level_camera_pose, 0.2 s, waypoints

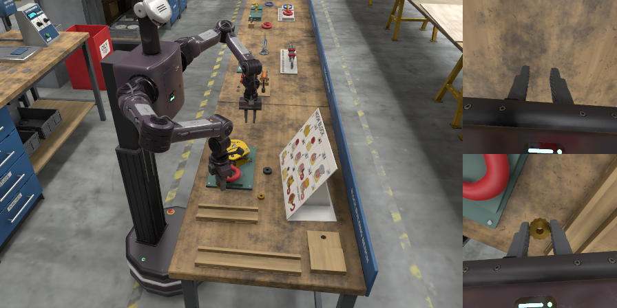R -52 986 1110, 0 100 -1, 48 0 -88, 29. L 87 979 1598, 0 100 0, -99 0 11, 29. Base. Camera 1920, -1 60 80, 100 1 0
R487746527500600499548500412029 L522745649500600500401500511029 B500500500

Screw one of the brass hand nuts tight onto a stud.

R496744547500600500595500470019
